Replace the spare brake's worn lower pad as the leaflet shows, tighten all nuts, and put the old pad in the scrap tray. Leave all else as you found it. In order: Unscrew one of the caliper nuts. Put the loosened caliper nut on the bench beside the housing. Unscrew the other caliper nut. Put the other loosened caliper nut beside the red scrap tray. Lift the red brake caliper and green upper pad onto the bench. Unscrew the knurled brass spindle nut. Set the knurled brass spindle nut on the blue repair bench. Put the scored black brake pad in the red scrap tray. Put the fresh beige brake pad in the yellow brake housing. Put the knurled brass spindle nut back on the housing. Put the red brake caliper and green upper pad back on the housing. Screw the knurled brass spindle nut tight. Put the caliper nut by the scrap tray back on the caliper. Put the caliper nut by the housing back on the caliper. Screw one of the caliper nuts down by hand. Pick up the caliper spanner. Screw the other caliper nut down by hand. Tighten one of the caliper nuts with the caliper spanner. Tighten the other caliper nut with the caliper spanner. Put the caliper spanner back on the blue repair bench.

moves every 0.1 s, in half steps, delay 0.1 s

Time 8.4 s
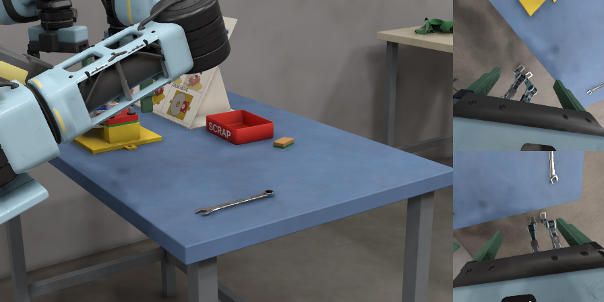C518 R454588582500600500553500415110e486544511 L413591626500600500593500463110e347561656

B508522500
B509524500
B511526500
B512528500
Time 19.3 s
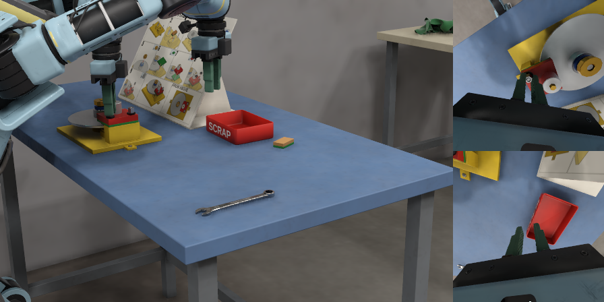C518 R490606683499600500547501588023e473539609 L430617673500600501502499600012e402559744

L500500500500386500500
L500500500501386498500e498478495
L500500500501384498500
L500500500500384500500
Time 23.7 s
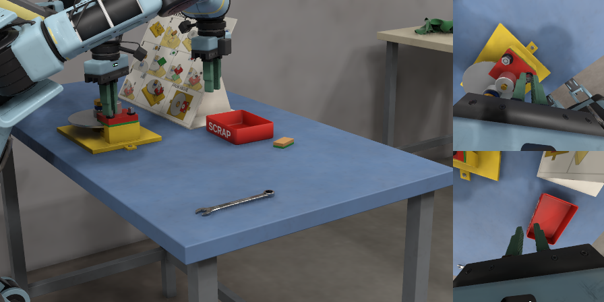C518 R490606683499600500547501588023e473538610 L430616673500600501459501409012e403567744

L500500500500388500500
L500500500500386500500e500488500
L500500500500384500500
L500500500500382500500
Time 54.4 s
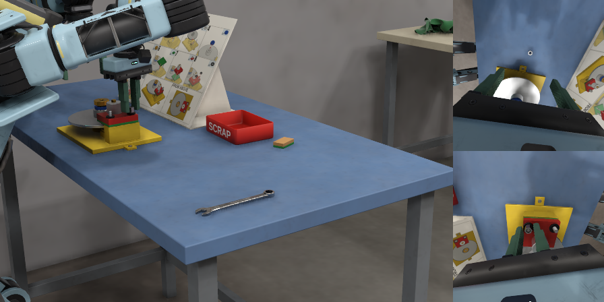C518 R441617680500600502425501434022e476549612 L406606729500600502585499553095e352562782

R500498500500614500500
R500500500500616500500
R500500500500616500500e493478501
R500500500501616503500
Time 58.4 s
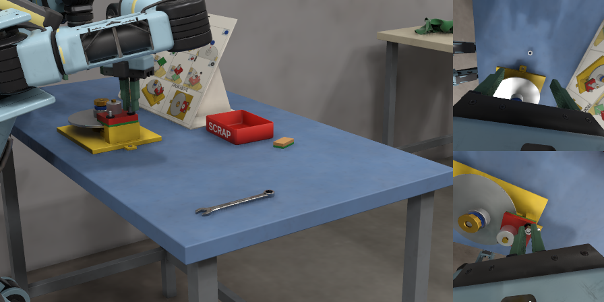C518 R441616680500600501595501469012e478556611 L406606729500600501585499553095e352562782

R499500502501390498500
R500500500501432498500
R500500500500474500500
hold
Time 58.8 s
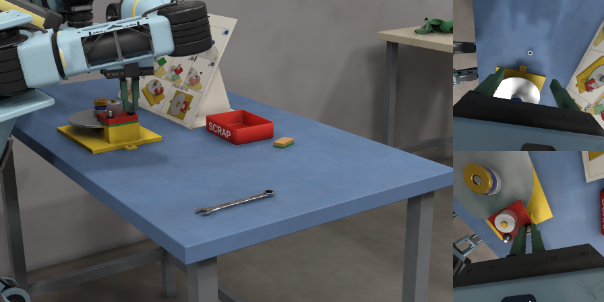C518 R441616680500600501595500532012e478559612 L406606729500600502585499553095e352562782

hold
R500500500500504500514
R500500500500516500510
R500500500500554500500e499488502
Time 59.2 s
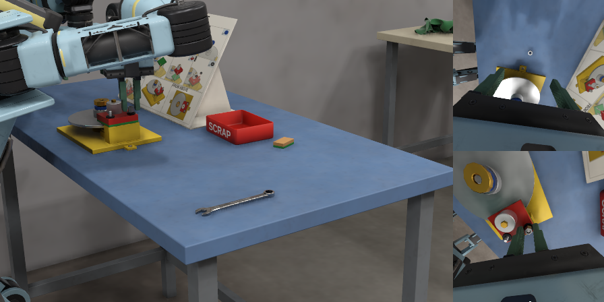C518 R441616680500600501595500530024e478559612 L406606729500600502585499553095e352562782

R500500500500594500500
R500500500500612500500
R500500500501614503500e498490499
R500500500501614503500
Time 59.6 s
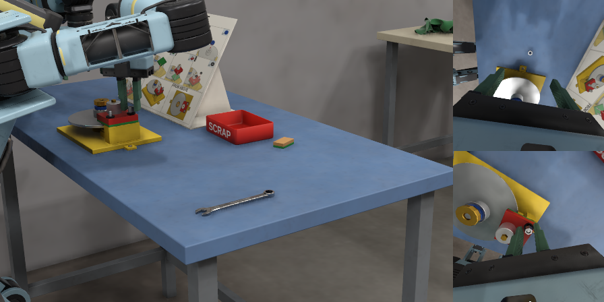C518 R441616680500600501589501454022e478556611 L406606729500600502585499553095e352562782

R500500500499616502500e495480502
R498502499499616502500
R500498500502616501500
R500498500502616501500
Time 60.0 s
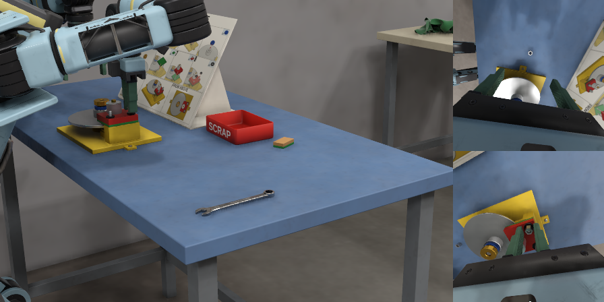C518 R441616680500600501532501405022e477554612 L406606729500600501585499553095e353563782

R500500500499616502500e495480502
R500500500499616502500
R500500500499616502500
R500500500502616501500e496484500
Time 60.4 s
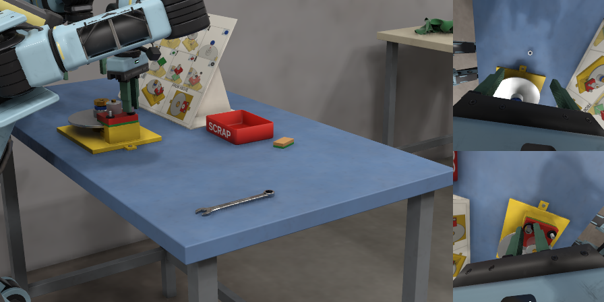C518 R441616680500600501448501414022e477550612 L406606729500600501585499553095e353563782

R500500500500616500500
R500500500499616502500e495482502
R500500500501614503500
R500500500500616500500e493478501
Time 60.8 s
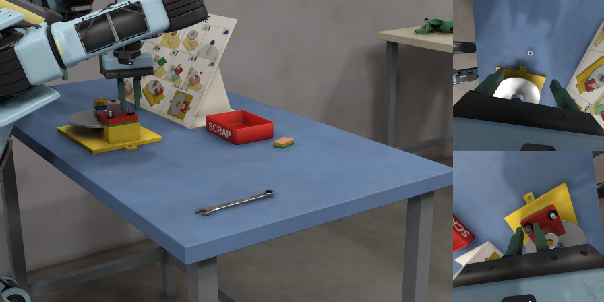C518 R441616680500600501400500494022e475546612 L406606729500600502585499553095e352562782

R500500500500616500500
R500500500500616500500e491474500
R500500500501616503500
R500500500499616502500
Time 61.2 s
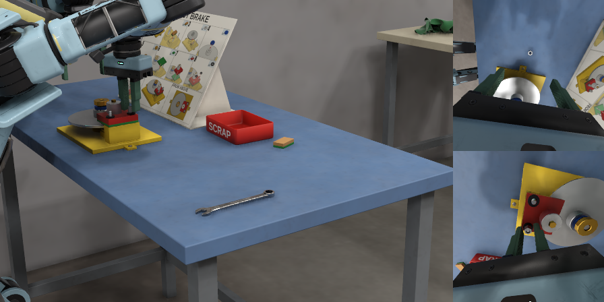C518 R441616680500600501424499564022e474542612 L406606729500600501585499553095e352562782

R500500500499616502500e488472503
R500500500500616500500
R500500500500608500500
R500500500499568502500
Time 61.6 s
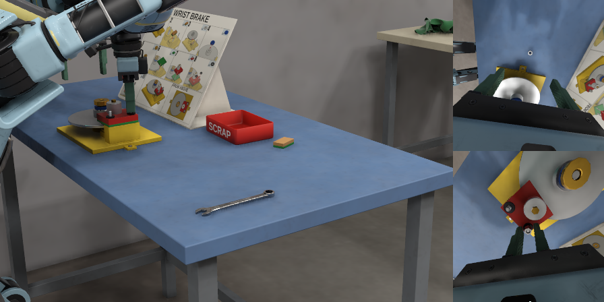C518 R441616680500600501499499600022e471537613 L406606729500600502585499553095e352562782

R502498501500524500500
R500500500
R498500499500500500500
hold
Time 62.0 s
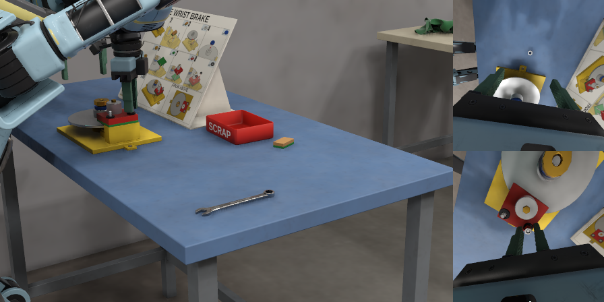C518 R441616680500600501519499598022e471535613 L406606729500600502585499553095e352562782

R500500500500498500478
R502500501500496500500
R500500500500486500500
R502500501500446500500
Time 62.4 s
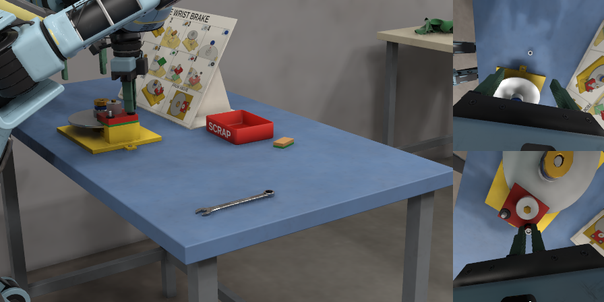C518 R441616680500600501517499599012e471535613 L406606729500600502585499553095e352562782

R502500501500406500500e511520496
R502500501501390498500
R502500501501384498500
R501500503501384498500e510522498
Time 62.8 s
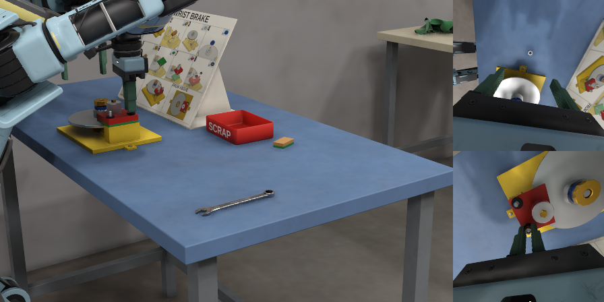C518 R441616680500600501451499587012e473539613 L406606729500600502585499553095e352562782

R501500503501384498500
R501500503501384498500
R501500503503384499500e506516496
R501500503503386499500
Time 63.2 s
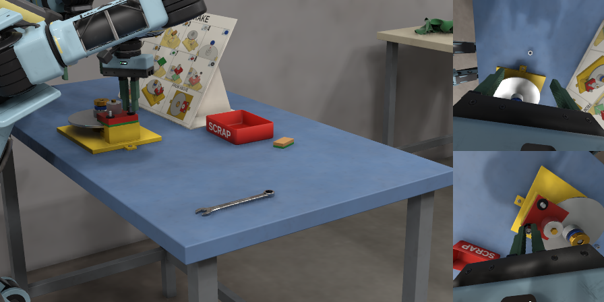C518 R441616680500600501400500508012e475545612 L406606729500600502585499553095e352562782

R499500502501384498500
R499500502501384498500
R498500504501384498500e504514502
R498500504503384499500
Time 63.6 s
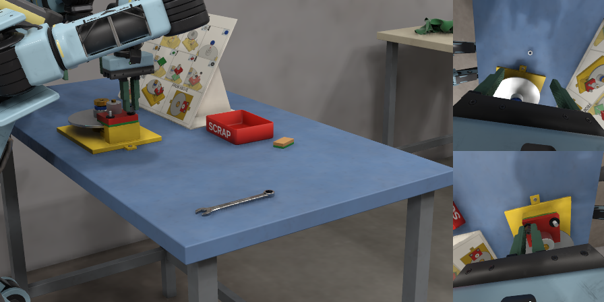C518 R441616680500600501422501438012e476548612 L406606729500600502585499553095e352562782

R498500504503384499500
R499500502501382498500e504516500
R499500502501384498500
R499500502501384498500e503510499
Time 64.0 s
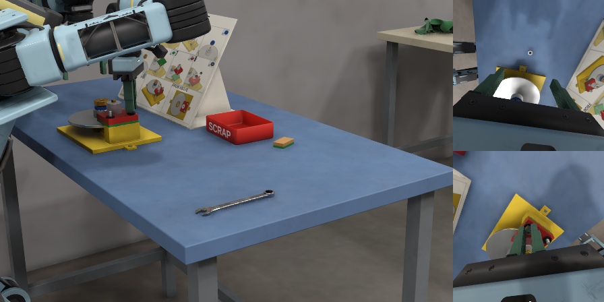C518 R441616680500600501498501400012e477552611 L406606729500600502585499553095e352562782

R497500501501386498500
R497500501501384498500
R497500501501382498500e503510499
R497500501500384500500
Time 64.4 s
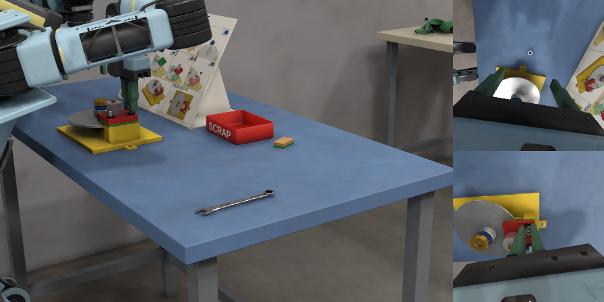C518 R441616680500600501574501433012e478555611 L406606729500600502585499553095e352562782

R499500502500384500500
R499500502501384498500
R500500500501392498500e502506501
R500500500501432498500
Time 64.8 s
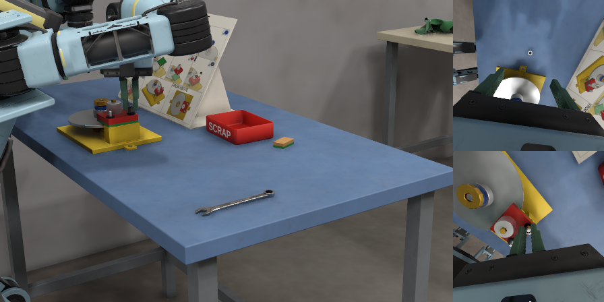C518 R441616680500600501599500513012e478558612 L406606729500600502585499553095e352562782

hold
hold
R500500500500500500500
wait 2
R500500500500504500515
R500500500500516500510
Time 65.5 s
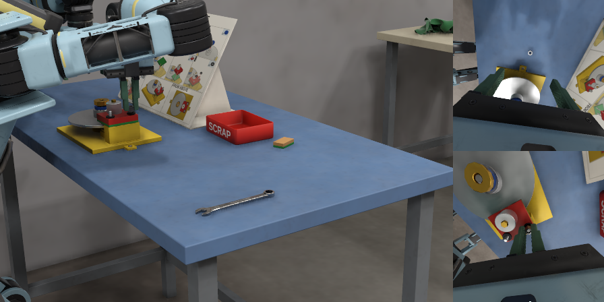C518 R441616680500600501595500533012e478558611 L406606729500600502585499553095e353563782

R500500500500554500500
R500500500500592500500
R500500500499610502500e498486499
R500500500499616502500
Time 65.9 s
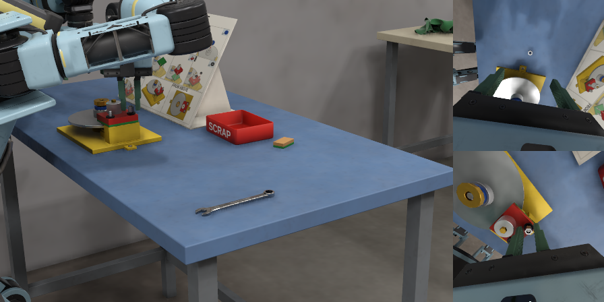C518 R441616680500600501600500495022e478558612 L406606729500600502585499553095e353563782

R500500500502616501500
R500502500502616501500e496484498
R500500500499616502500
R498500499499616502500
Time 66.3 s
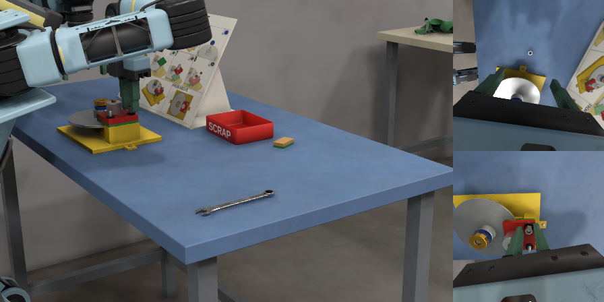C518 R441616680500600502552501415022e478554611 L406606729500600501585499553095e353563782

R500498500500616500500
R500500500501616503500e495484502
R500500500501616503500
R500500500500616500500
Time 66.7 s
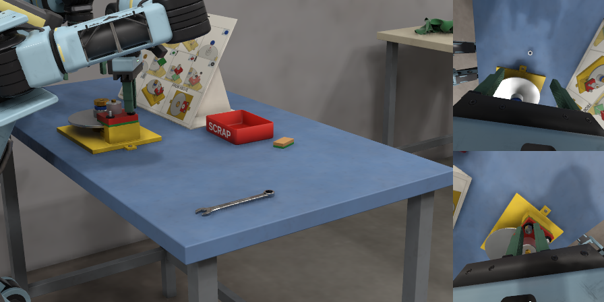C518 R441616680500600501479501402022e477552611 L406606729500600502585499553095e352563782

R500502500500616500500e494482504
R500500500502616501500
R500498500501614503500e494480499
R500500500501616503500
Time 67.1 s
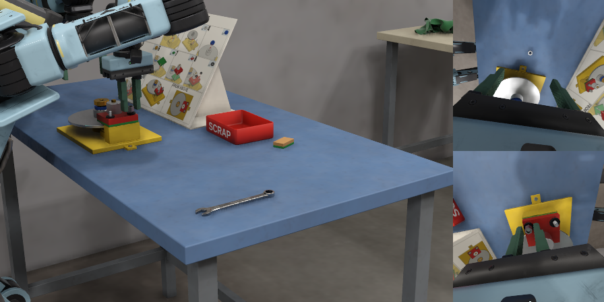C518 R441616680501600502412501453022e476548612 L406606729500600501585499553095e352563782

R502500501499616502500e492478503
R500500500499616502500
R500498500500616500500
R498500499500616500500e489476504
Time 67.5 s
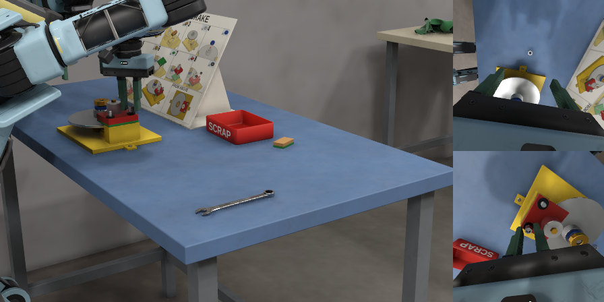C518 R441616680500600501407499537022e475543612 L406606729500600502585499553095e352562782

R500500500499614502500
R500500500499614502500
R501500498500614500500e488472503
R500500500500608500500
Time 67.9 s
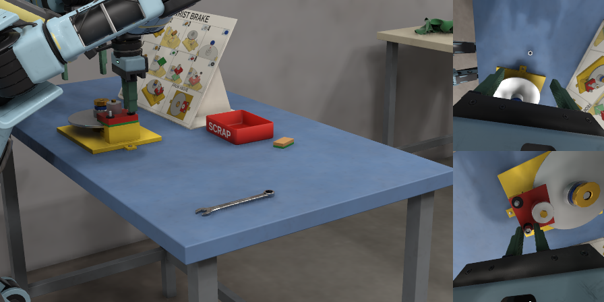C518 R441616680500600501468499595022e473539612 L406606729500600502585499553095e352563782

R500498500500568500500
R500500500500524500500
hold
hold
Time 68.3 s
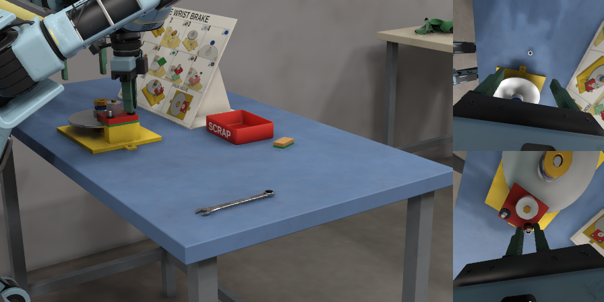C518 R441616680500600501519499598022e471535613 L406606729500600501585499553095e352562782

R500500500500496500478
R500500500500484500500
R502500501500446500500
R502500501500408500500e508516497
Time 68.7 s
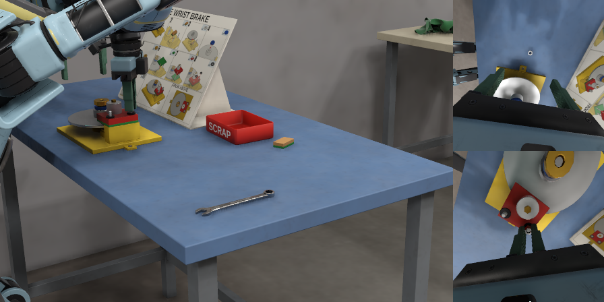C518 R441616680500600501514499599012e471536613 L406606729500600502585499553095e352562782

R502500501500388500500
R502500501501384498500
R501500503501384498500
R501500503501384498500e507518499
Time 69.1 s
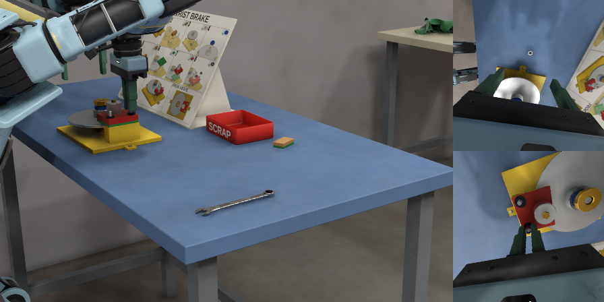C518 R441616680500600501442499581012e473540612 L406606729500600502585499553095e352562782

R501500503501384498500
R501500503501384498500
R499500502501384498500
R499500502501384498500e504514500
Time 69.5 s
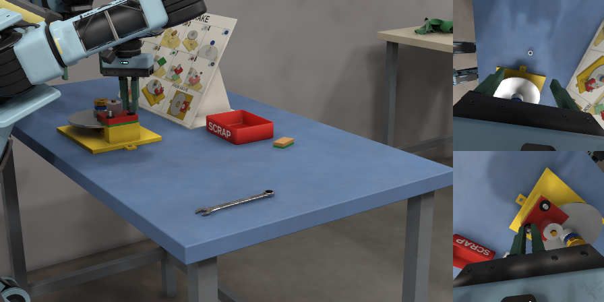C518 R441616680500600501400500497012e476547612 L406606729500600502585499553095e352562782

R499500502501384498500
R499500502501384498500
R499500502503384499500e506518496
R499500502503386499500
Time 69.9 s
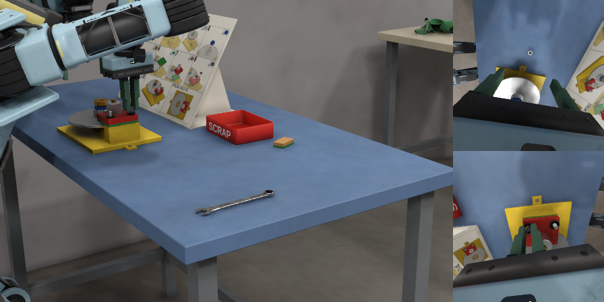C518 R441616680500600501438501422012e477550611 L406606729500600502585499553095e352562782

R499500502501386498500
R499500502501384498500e501512503
R499500502501384498500
R499500502501384498500
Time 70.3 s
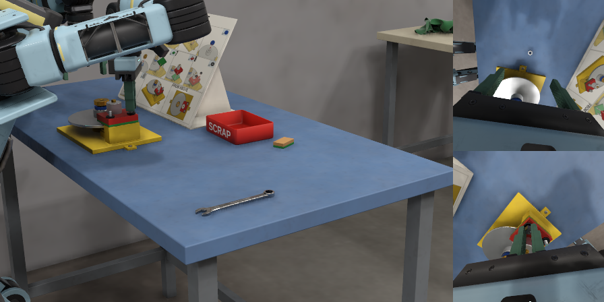C518 R441616680500600501519501402012e477554611 L406606729500600501585499553095e353563782

R499500502501382498500e504514500
R499500502501384498500
R499500502501384498500
R499500502500384500500e504508500
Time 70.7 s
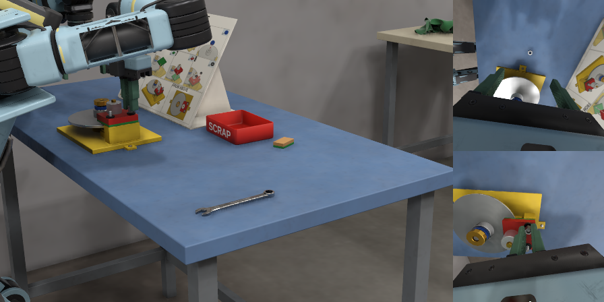C518 R441616680500600501581501442012e478556612 L406606729500600502585499553095e352562782

R499500502501384498500
R499500502501394498500
R499500502500432500500
hold
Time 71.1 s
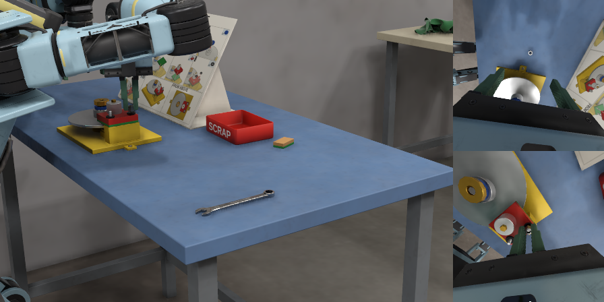C518 R441616680500600501598500522012e478559612 L406606729500600502585499553095e352562782

hold
hold
R499500502500504500514
R499500502500516500510
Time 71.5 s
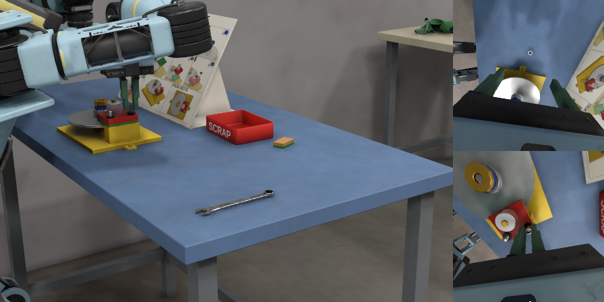C518 R441616680500600501595500533012e478559612 L406606729500600502585499553095e352562782

R500500500500554500500e498488499
R501500498502594501500
R500500500502612501500
R500502500499616502500e498488499 Le500498500
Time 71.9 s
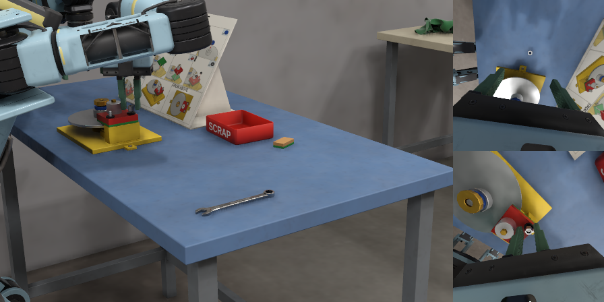C518 R441616680500600502599500484022e478557612 L406606729500600502585499553095e352562782

R500500500499616502500
R500498500501616503500
R500498500502616501500e496482498
R501500498499616502500
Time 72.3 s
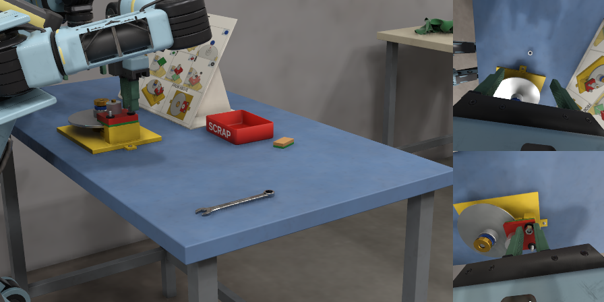C518 R441616680500600502552502415022e478555611 L406606729500600502585499553095e352562782

R498500499499616502500
R500500500499616502500e496480498
R500500500500616500500
R500500500502616501500
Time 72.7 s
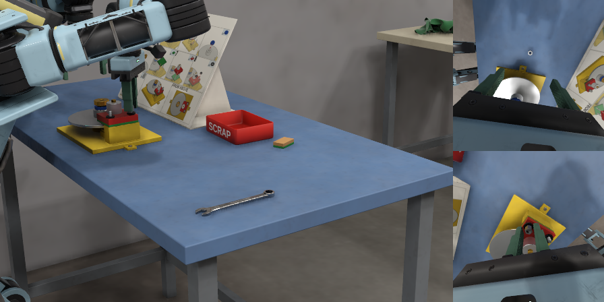C518 R441616680500600501469501405022e477551611 L406606729500600502585499553095e352562782

R500502500501618503500e496486500
R500500500501616503500
R500500500500614500500
R500500500500616500500e492478503
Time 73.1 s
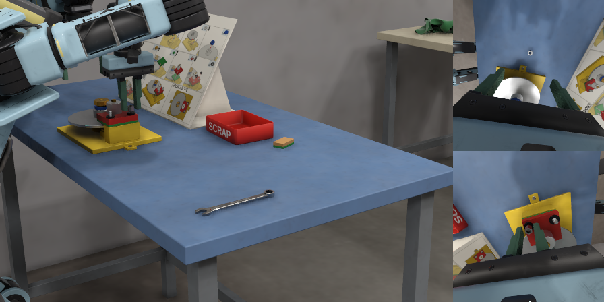C518 R441616680500600502407501463022e476548611 L406606729500600501585499553095e352561782

R500500500499616502500
R500498500499616502500
R500498500500614500500e490474502
R500500500500616500500
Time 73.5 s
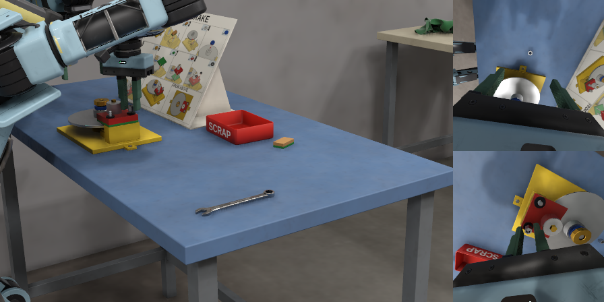C518 R441616680500600501411500546022e475544612 L406606729500600502585499553095e352562782

R500500500501616503500
R500500500501616503500e490478502
R501500498500616500500
R500500500500606500500
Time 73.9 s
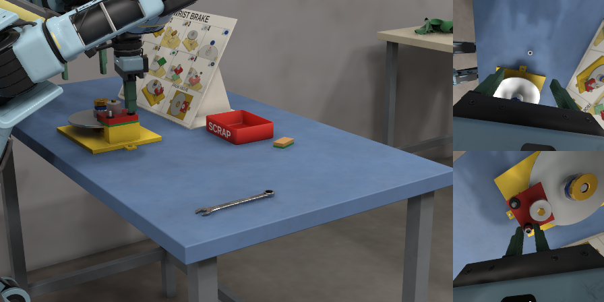C518 R441616680500600501478499598022e473539612 L406606729500600502585499553095e352562782

R500500500499568502500
R500500500499524502500
R500500500500504500500
hold
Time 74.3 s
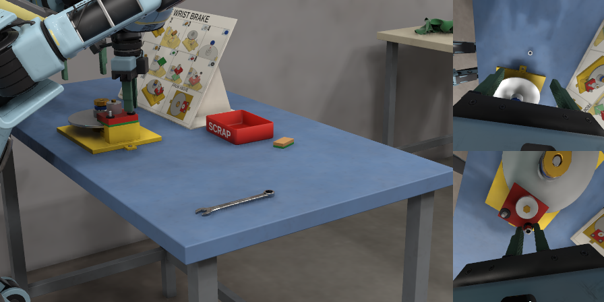C518 R441616680500600501519499598022e471536613 L406606729500600501585499553095e352561782

hold
R500500500500500500478
Re497496501
hold
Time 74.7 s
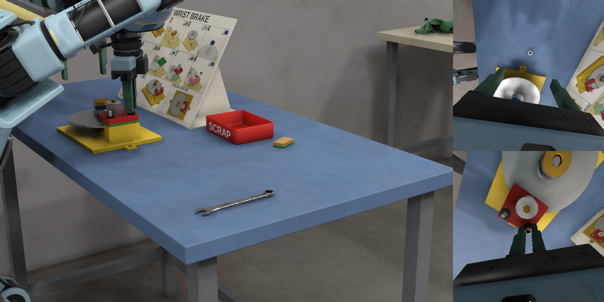C518 R441616680500600501519499598013e471536613 L406606729500600502585499553095e352561782

hold
R502500501500492500500
R502500501500450500500
R502500501501406498500
